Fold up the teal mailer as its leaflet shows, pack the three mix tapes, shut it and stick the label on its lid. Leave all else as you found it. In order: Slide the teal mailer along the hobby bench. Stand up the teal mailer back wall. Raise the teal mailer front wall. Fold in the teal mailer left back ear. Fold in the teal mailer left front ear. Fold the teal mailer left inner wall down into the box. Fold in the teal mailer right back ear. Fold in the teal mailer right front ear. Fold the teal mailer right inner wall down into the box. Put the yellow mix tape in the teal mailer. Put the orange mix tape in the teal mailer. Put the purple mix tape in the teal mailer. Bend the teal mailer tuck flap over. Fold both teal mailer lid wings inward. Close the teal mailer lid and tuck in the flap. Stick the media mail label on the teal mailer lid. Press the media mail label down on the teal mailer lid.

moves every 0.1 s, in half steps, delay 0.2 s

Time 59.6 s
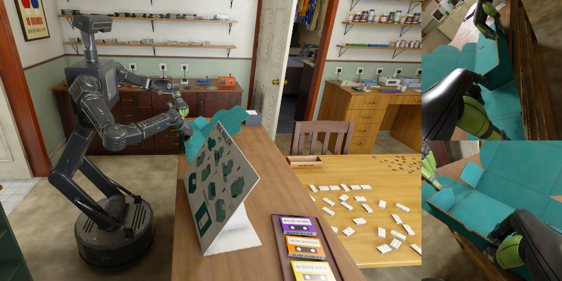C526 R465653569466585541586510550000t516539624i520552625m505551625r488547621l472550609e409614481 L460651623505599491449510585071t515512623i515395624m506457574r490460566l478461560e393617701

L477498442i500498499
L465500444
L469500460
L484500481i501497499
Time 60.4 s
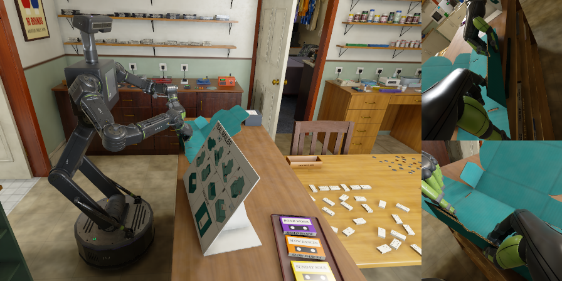C526 R465653569466585541586510550000t516539624i520552625m505551625r488547621l472550609e409614481 L456651612505599491448510585072t515512623i515395624m506457574r490460566l478461560e397619696

L518482554i501498499
L502464555i500501500
L496464540i500502501
L497482518
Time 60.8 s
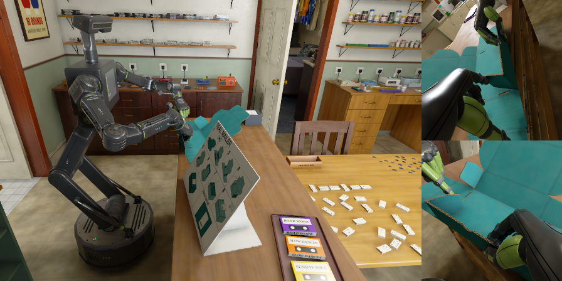C526 R465653569466585541586510550000t516539624i520552625m505551625r488547621l472550609e409614481 L460647623506599491448511585072t515512623i516393623m506457574r490460566l478461560e394615701

hold
hold
hold
L496462505
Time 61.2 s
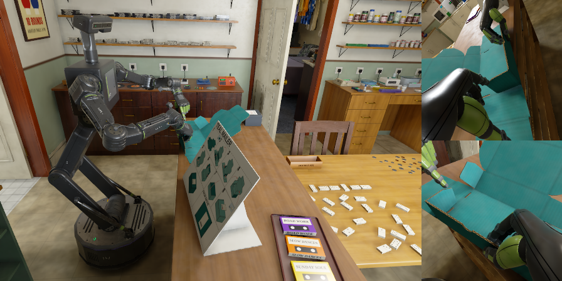C526 R465653569466585541586510550000t516539624i520552625m505551625r488547621l472550609e409614481 L460645626506599491448511585072t515512623i515394624m506457574r490460566l478461560e393614702

L492430510
L492446507
L497480502
Rt500532484i498478489m500499499r501497499
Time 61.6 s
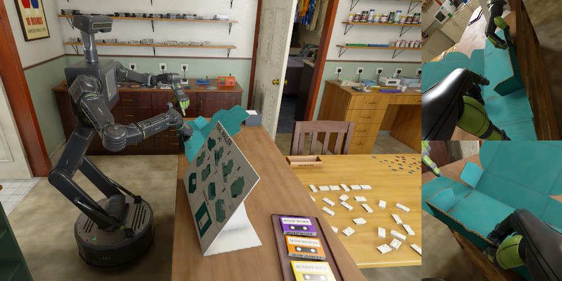C526 R465653569466585541586510550000t516539624i520552625m505551625r488547621l472550609e409614481 L459636627506599491448511585072t515512623i515394624m506457574r490460566l478461560e394610704

hold
hold
Li501500500m500500504r500500501
Li503500500m499498520r500502511l501502505
Li504499500m498477542r499487541l501500525
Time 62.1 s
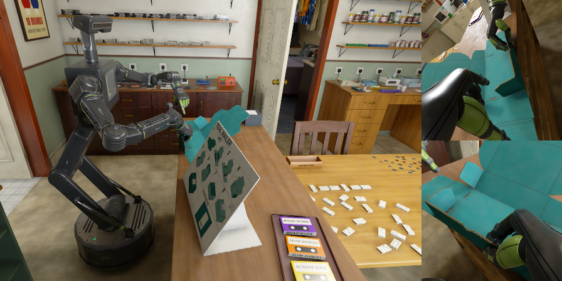C526 R465653569466585541586510550000t516539624i522552625m505551624r488547622l472550609e409614481 L459635627506599491448511585071t515512623i516395624m506457575r490460566l478461560e394610704

Li504498500m498445544r496456553l497476545
Li503497499m499447528r498439540l492441538
Lm500465508r499452514l492438516
Lm500483500r501472500l496463498
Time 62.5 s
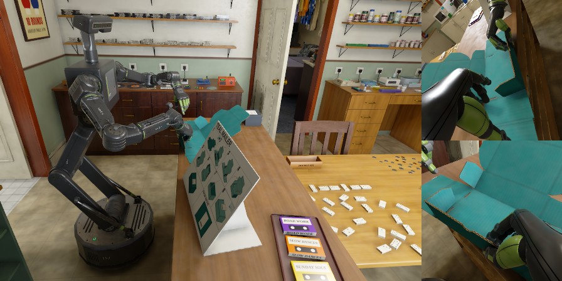C526 R465653569466585541586510550000t516539624i522552625m505551624r488547622l472550609e409614481 L459636627506599491448511585089t515512623i520395624m504421623r488435617l477451599e394610704

Lr500487498l500487495
L498500501500498500500l501494497
L490500506499488505500
L480500514495476512500
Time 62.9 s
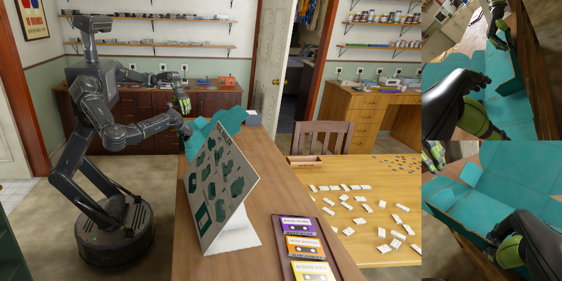C526 R465653569466585541586510550000t516539624i522552625m505551624r488547622l472550609e409614481 L459636627506599491448511585096t515512623i521394624m504394625r487394622l472398603e394610704

L478500518492468514500
L477500516492468514500
L479500515492468514500
L479500515493468516500
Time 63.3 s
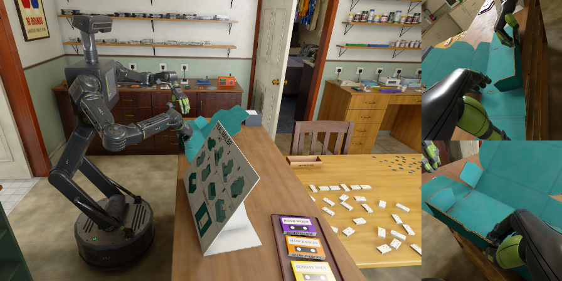C526 R465653569466585541586510550000t516539624i522552625m505551624r488547622l472550609e409614481 L454636630498599487431509572096t515512623i521394624m504394625r487393622l472396603e389609707

L479498515493470516500
L480498514492470514500
L482498513492470514500
L482498513492468514500
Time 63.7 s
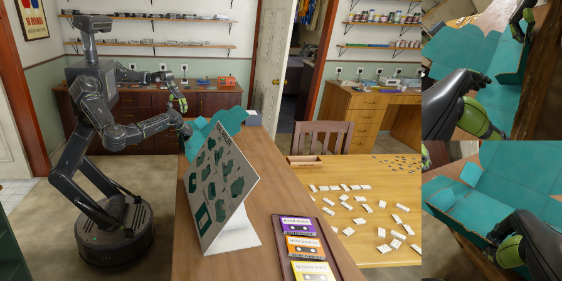C526 R465653569466585541586510550000t516539624i522552625m505551624r488547622l472550609e409614481 L451636633492598481417504556096t515512623i521394624m504394625r487393622l472396603e385609710

L482500513492468514500
L480502514492470514500
L478508518490470511500
Ri497477488m500499500 L477514520486470508500
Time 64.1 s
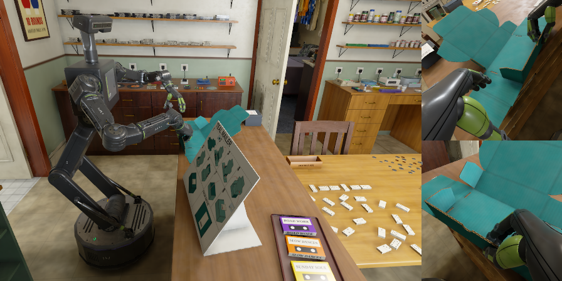C526 R465653569466585541586510550000t516539624i522552625m505551624r488547622l472550609e409614481 L446636636487595471405497532096t515512623i521394624m504394625r487393622l472396603e379607713

L478518522486470508500
L478518522486468508500
L477516520485468506500
L477516520485470506500
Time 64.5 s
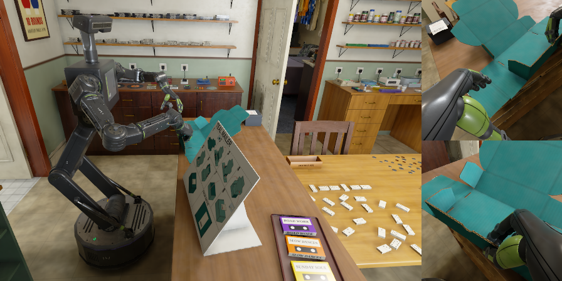C526 R465653569466585541586510550000t516539624i521552625m505551625r488547622l472550609e409614481 L442640640489590459401493510096t515512623i521394624m504394625r487393622l472396603e369605717

L479516519486470508500
L482516520486470508500
L482516520483468507500
L482518520483468507500
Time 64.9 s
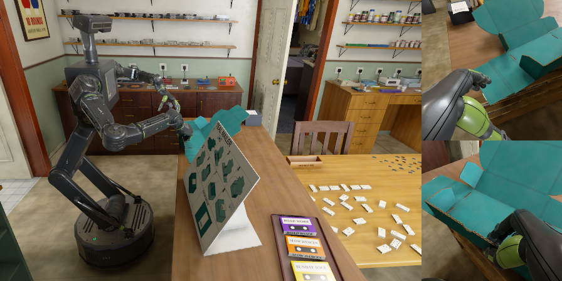C526 R465653569466585541586510550000t516539624i521552625m505551625r488547622l472550609e409614481 L438643644496585447402487488096t515512623i521394624m504394625r487393622l472396603e360600720

L482534513482470506500
L482552506482474501500
L488566503483480498500
L493568500487486498500
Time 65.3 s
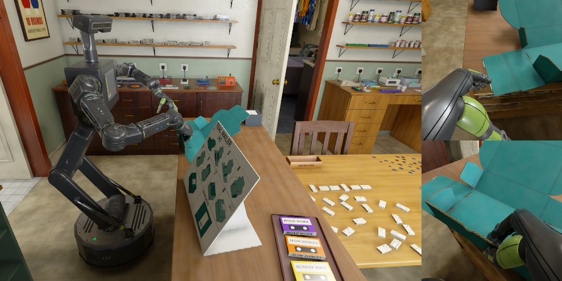C526 R465653569466585541586510550000t516539624i521552625m505551625r488547622l472550609e409614481 L434651647505577436407481469096t515512623i521394624m504394625r487393622l472396603e354596722

L504562491493492500500e506540490
L517550481e516554484
L527526468
L527504459
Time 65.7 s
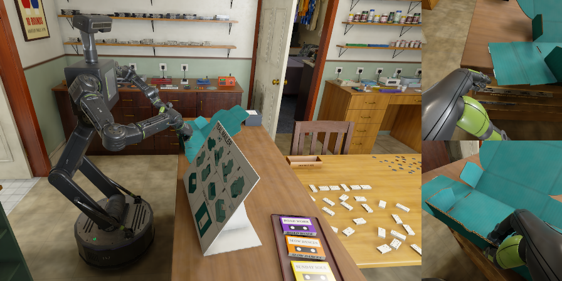C526 R465653569466585541586510550000t515539624i521552625m505551625r488547622l472550609e409614481 L435663646510573432409479464096t515512623i521394624m504394625r487393622l472396603e353601720

L518476468503502498500
L507454480502506496500
L504446484502506492500
L504448479502504487500
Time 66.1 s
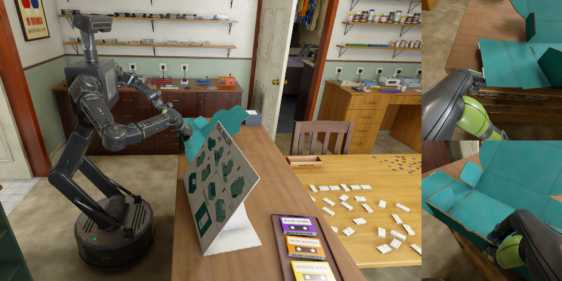C526 R465653569466585541586510550000t515539624i521552625m505551625r488547622l472550609e409614481 L439660639510573433408481465096t515512623i520394624m504394625r487393622l472396603e358611717

L507452473502502483500
L513456471502502480500
L537462476501508478500i501501500
L564470483502512480500
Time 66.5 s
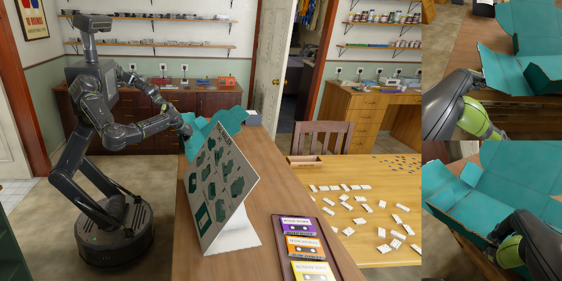C526 R465653569466585541586510550000t516539624i521552625m505551625r488547622l472550609e409614481 L441650634518572433406492466096t515512623i520394624m504394625r487393622l472396603e359612716

L584474492503510485500
L590478498500506488500i501502501e559512482
L593482503495502496500i501503501
L592490506492500502500i501504501
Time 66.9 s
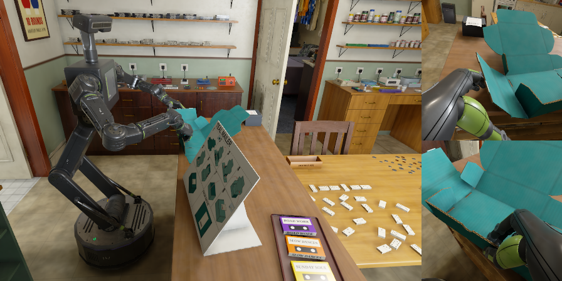C526 R465653569466585541586510550000t516539624i521552625m505551625r488547622l472550609e409614481 L458645632522571433404504473096t515512623i521396624m504394625r487393622l472396603e370617712

L589502510488500507500
L587512514484498512500i501502501
L583514514481498516500i501502501
L581514511481498516500i500497499
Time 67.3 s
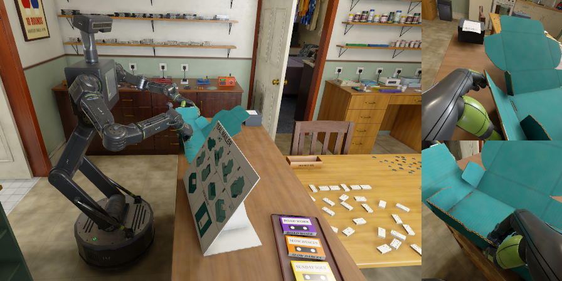C526 R466653569466585541586510550000t516539624i521552625m505551625r488547622l472550609e409614481 L478645634518565426404496473096t514513623i521401626m504394625r487393622l472396603e383618707

L574514500483500515500t502499500i499493498
L563516488488504514500t503499501
L546510480490510511500
L530504476491514505500t504498501i500499500
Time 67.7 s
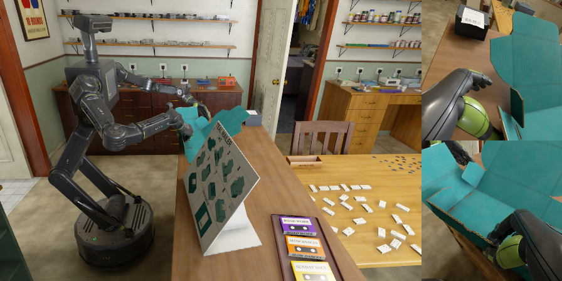C526 R466653569466585541586510550000t516539624i521552625m505551625r488547622l472550609e409614481 L493648634509557419405481476096t513514622i521395624m504394625r487393622l472396603e395618698

L513498483
L503498494500502500500t504497501
Lt503496501
hold
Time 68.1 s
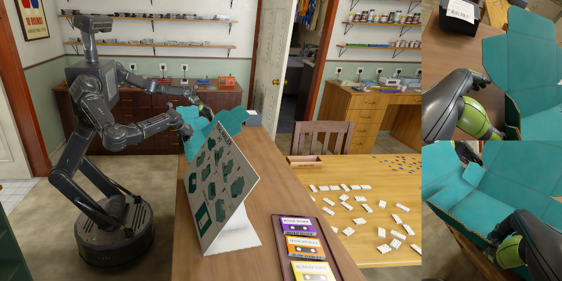C526 R466653569466585541586510550000t516539624i521552625m505551625r488547622l472550609e409614481 L497649630502554416404478484096t515514622i521394624m504394625r487393622l472396603e400619693

L501498497
L511496491502502499500
L517492485503506498500
L505482485504506495500
L486472488506502494500
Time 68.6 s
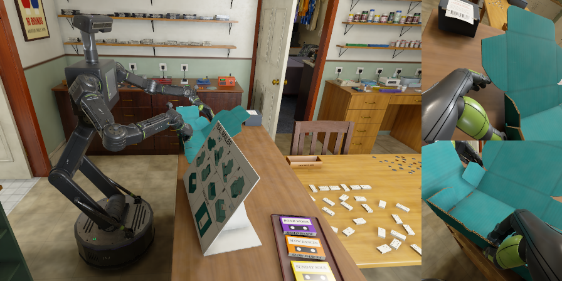C526 R466653569467585541586510550000t516539624i521552626m505551625r488547622l472550609e409614481 L499649630501555416403479485096t515512623i521394624m504394625r487393622l472396603e403619691

L474464492508500493500t502499500e487480526
L472464491508502493500i501500500
L475468489506504494500
L482474485504506495500t503500500
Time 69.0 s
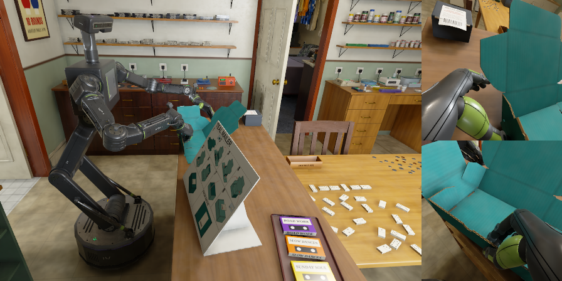C526 R466653569467585541586510550000t516539624i521552626m505551625r488547622l472550609e409614481 L497644628502558419403483486096t515509623i520394624m504394625r487393622l472396603e401616694

L494484478498516501500t503500500
L503496470494524506500
L509502464492528510500t502500500i502499500
Rt501531484i498476487r500499499 L509502464491528508500
